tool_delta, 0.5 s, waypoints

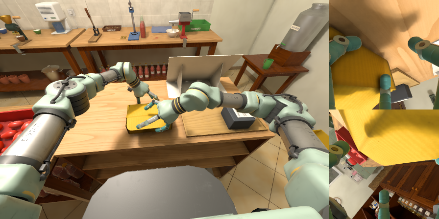R -69 421 325, -75 66 9, 17 32 -93, 105, tips 0 -60 147, 51 35 146, -52 30 146. L -78 515 540, 47 88 3, -5 0 100, 73, tips 0 45 147, 39 -21 147, -39 -19 146. Base. Camera 1414, 0 73 68, 100 0 0

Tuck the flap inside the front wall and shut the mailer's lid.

R518461513498502506498t500500500i501490501m500500500 L499499502500500500504t500499500i500497499m499493501 B500500500
